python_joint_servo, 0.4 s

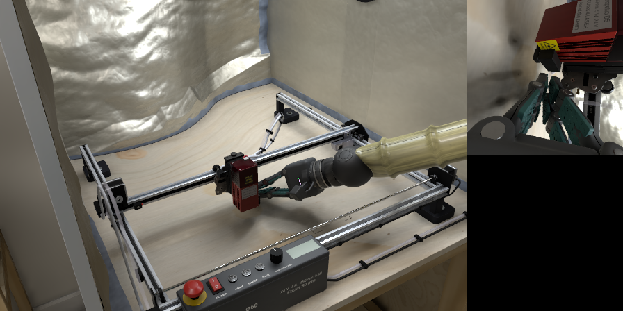R joints 111 32 49 83 1 -1 42, 1022 -86 40, 68 58 -44, 55 -1 84, 5. Torso joints 514. Camera 267 352 649, 77 -38 -51, -47 -88 -5
arm.servo_j([1.930, 0.555, 0.854, 1.452, 0.025, -0.012, 0.741])
arm.gripper.move(0.005)
torso.move(0.514)

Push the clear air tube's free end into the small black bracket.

arm.servo_j([1.805, 0.598, 1.016, 1.349, 0.001, -0.231, 0.673])
arm.gripper.move(0.000)
